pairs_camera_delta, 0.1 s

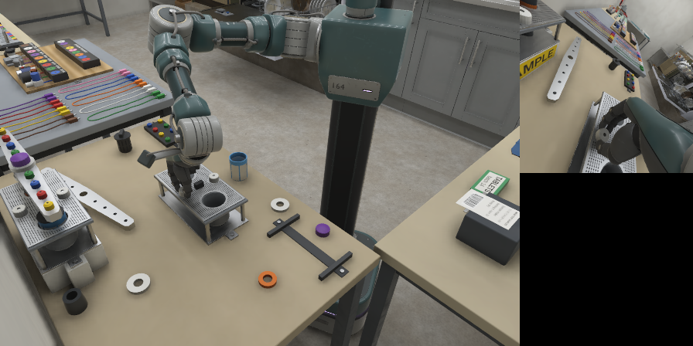R -178 36 896, 1 79 61, -53 -51 67, 17, tips 15 28 124, 24 59 125, 6 60 125, -10 43 56, -22 42 51. Base. Camera 1458, -1 -80 -60

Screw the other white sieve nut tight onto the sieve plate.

position x=+0 y=+0 z=+0 rotation rx=+0.1 ry=-0.4 rz=-0.5 grip=-15 thumb thumb_x=+2 thumb_y=+10 thumb_z=-2 index index_x=-1 index_y=-6 index_z=-2 middle middle_x=+0 middle_y=-4 middle_z=-2 ring ring_x=+0 ring_y=+0 ring_z=+0 little little_x=+1 little_y=-1 little_z=+1 | base forward=+0 left=+0 turn_left=+0.0
